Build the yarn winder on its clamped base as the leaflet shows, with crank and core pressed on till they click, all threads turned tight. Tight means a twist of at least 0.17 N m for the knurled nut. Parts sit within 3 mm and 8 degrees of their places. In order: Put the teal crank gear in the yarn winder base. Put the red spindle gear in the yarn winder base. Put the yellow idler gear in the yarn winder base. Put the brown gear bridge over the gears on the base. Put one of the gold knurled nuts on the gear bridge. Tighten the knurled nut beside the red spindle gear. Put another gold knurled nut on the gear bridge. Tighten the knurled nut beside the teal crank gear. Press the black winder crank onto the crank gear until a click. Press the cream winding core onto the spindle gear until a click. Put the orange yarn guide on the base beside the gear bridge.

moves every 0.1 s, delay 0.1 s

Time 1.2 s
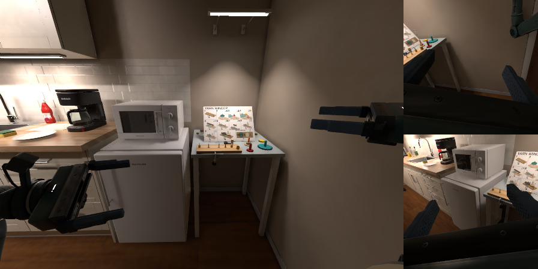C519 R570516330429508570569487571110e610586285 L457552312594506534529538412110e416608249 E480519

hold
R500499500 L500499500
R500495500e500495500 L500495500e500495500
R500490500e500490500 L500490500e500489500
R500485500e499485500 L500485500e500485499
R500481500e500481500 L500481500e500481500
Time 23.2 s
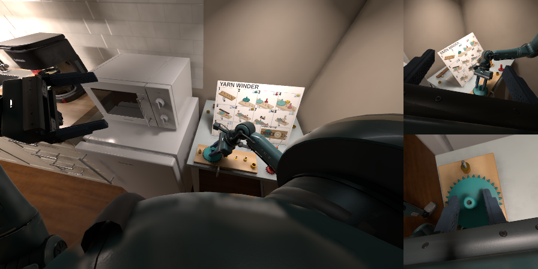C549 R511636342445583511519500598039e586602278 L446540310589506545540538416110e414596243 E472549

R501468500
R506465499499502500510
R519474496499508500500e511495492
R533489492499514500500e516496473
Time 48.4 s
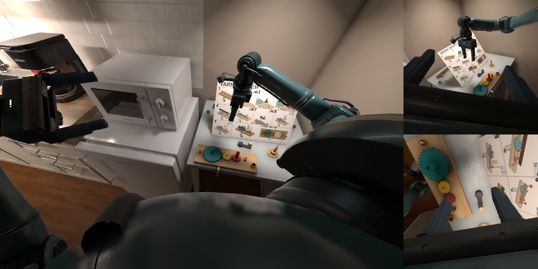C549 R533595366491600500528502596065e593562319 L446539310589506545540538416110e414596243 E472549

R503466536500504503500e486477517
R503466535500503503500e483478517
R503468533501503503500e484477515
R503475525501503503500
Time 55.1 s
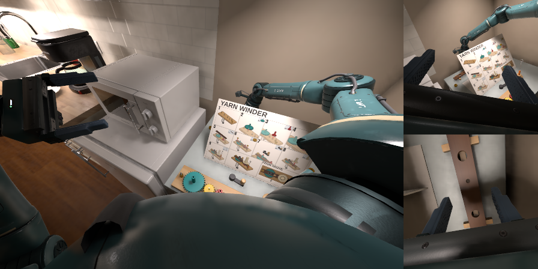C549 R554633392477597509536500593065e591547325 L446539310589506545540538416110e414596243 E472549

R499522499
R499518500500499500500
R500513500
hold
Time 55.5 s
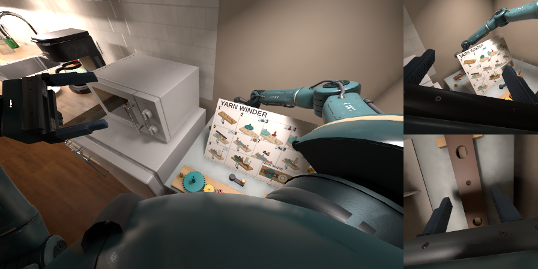C549 R553642392477597508536500593065e588551326 L446539310589506545540538416110e414596243 E472549

hold
hold
R500500500
R500501500500500500460
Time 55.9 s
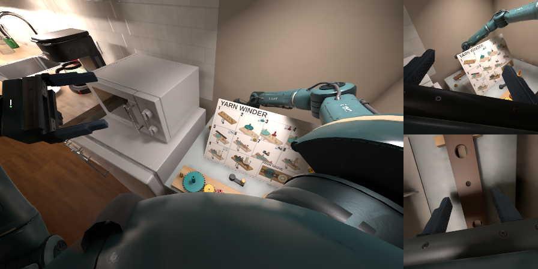C549 R553643392477597508536500593065e587552326 L446539310589506545540538416110e414596243 E472549

R500503500500500500460
R500504501501501499460
R500503501501500499460
R500501500500500500460
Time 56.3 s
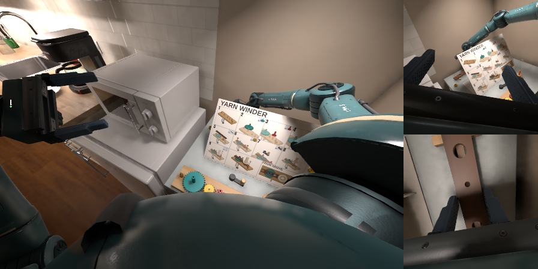C549 R553645392478597509536499593038e587552326 L446539310589506545540538416110e414596243 E472549

R500501499499500500490
R500501499500500500490
R500501499500500500490
hold
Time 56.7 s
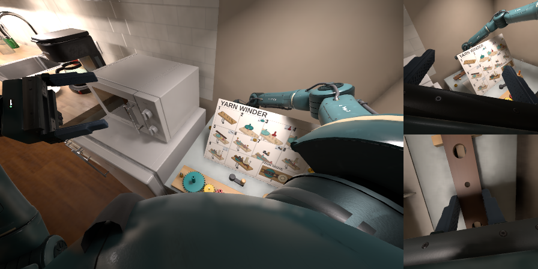C549 R553645392478597509536499593037e587552326 L446539310589506545540538416110e414596243 E472549

hold
R500501500
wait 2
R500490500
R499477500
R495465501500498501500
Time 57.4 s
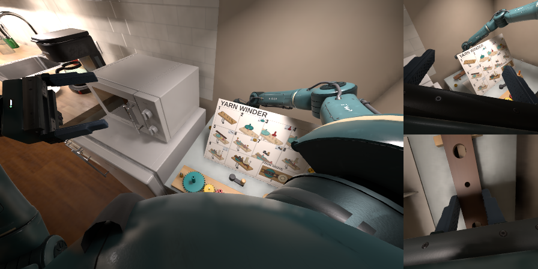C549 R553642392478597509536500593037e588552326 L446540310589506545540538416110e414596243 E472549

R489459500500494502500
R480456501500490502500
R472456501501486503500
R467456501501484503500
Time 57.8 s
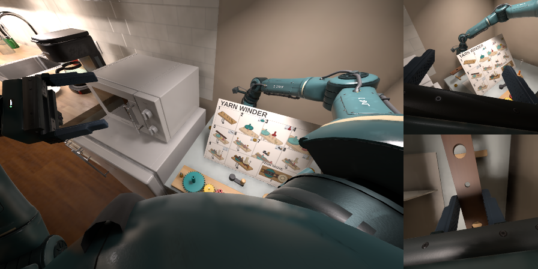C549 R547624392475597507525500597037e592545325 L446539310589506545540538416110e414596243 E472549

R468457500500483503500
R468456500500483503500e489486508
R468456500501484504500e487484510
R467456501501484504500e485486509
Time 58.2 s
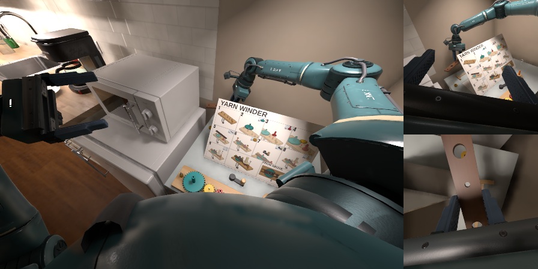C549 R533605392469595501500499600037e589539327 L446539310589506545540538416110e414595243 E472549

R468457501500484503500
R469457500500484503500
R469457500501484503500
R470460498501483503500
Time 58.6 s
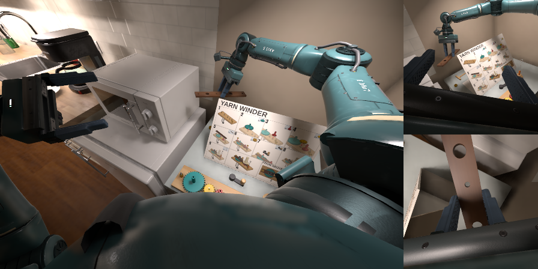C549 R520586392465593494476497597037e581533332 L446539310589506545540538416110e414596243 E472549

R471464495501482503500
R475471492501482502500
R478477488501483502500
R482485485501482502500
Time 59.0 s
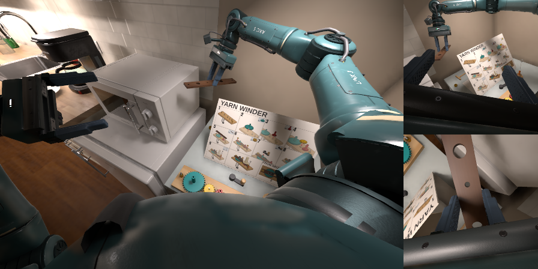C549 R508571389464592486451495587037e571529335 L446539310589506545540538416110e414596243 E472549

R486492482501482501500
R489500479501482500500
R492506476501482500500
R495513473501482500500
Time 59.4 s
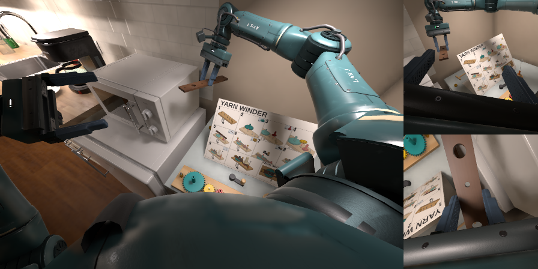C549 R502569381468592478429492570037e568527336 L446539310589506545540538416110e414596243 E472549

R498517472501482500500
R499519471501482499500
R499519470502483499500
R499519470502482499500e509503497
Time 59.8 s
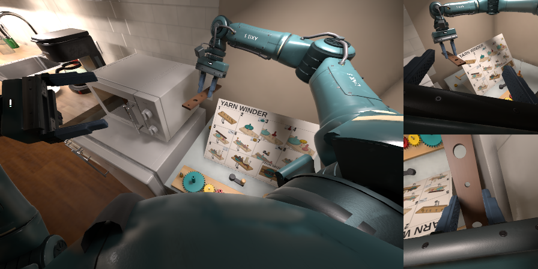C549 R501576368475593473413491549037e572530335 L446539310589506545540538416110e414596243 E472549

R499519470501482499500
R498518471501482499500
R499519471501482499500
R500519471502482500500
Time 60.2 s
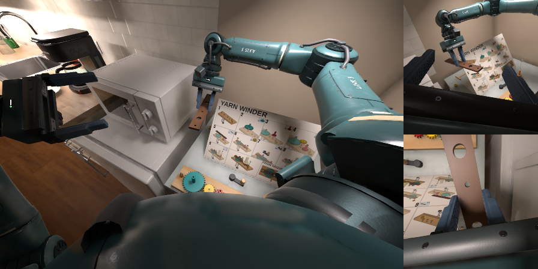C549 R501585355484594470403491523037e575532334 L446539310589506545540538416110e414596243 E472549

R499519471502482500500
R499519471501482499500
R499519472501482499500
R499519471502482499500
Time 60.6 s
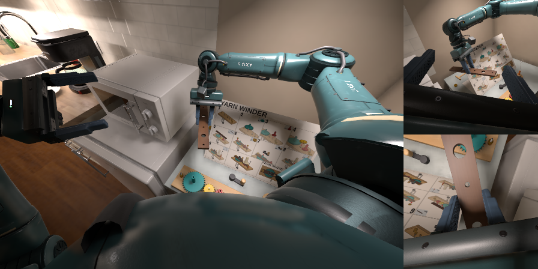C549 R501593343493595469400492496037e575535334 L446539310589506545540538416110e414596243 E472549

R499519471502483499500
R499519472501483499500
R499519472501482499500e491503503
R499519472502482499500
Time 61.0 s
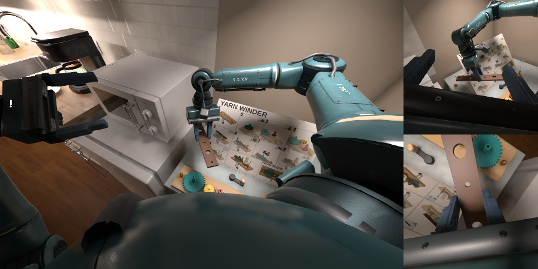C549 R501601330503596471405493470037e574539334 L446539310589506545540538416110e414596243 E472549

R498518472502482500500
R499519471501482500500
R499519472502482499500
R498519472502482499500
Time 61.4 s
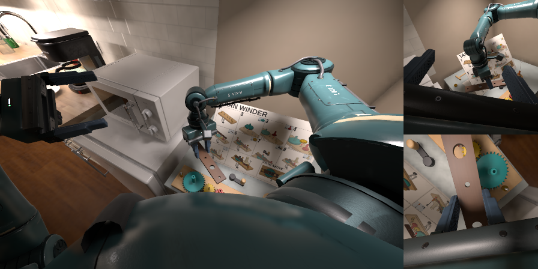C549 R501609318510596475417495445037e569540336 L446539310589506545540538416110e414595243 E472549

R498519472502482499500
R499519472501482499500
R499519472501482499500
R498518473502483500500
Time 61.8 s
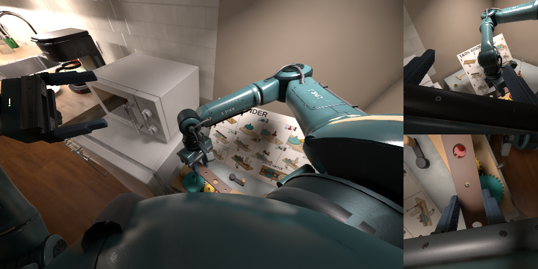C549 R500618306518597482435498424037e561545337 L446539310589506545540538416110e414595243 E472549

R498517475502484500500
R499513480501487499500
R500509487501491499500
R500505493500496500500
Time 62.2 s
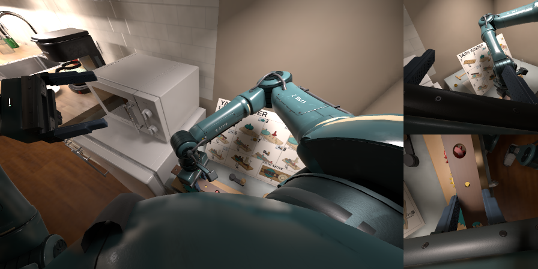C549 R500624296522597489453500412037e552550337 L446539310589506545540538416110e414595243 E472549

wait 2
R500499500500500500500
hold
R501500502
R503501504
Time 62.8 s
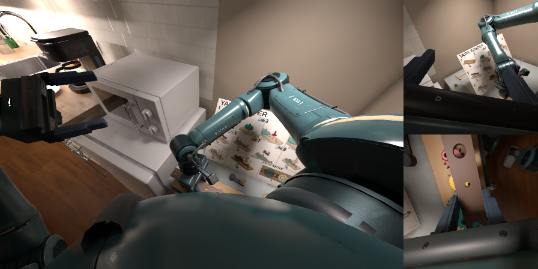C549 R500625295522597489455500411037e551551337 L446539310589506545540538416110e414595243 E472549

R504501505
R503501505
R503501505
R503501505
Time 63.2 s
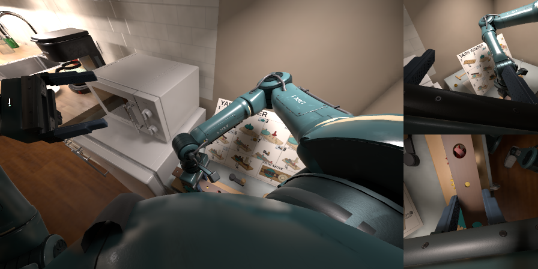C549 R501625297522597489455500411037e552550337 L446539310589506545540538416110e414595243 E472549

R503501505
R503501505
R504501505
R503502503
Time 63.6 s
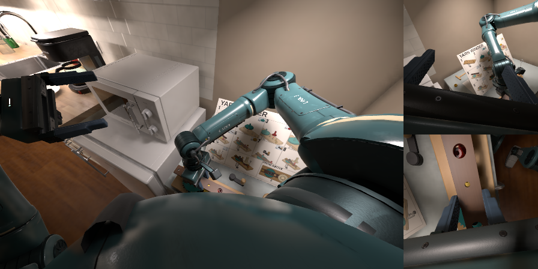C549 R502626299522597489455500411037e555550337 L446539310589506545540538416110e414595243 E472549

R501504501
R500506500
R500506500
R500506500
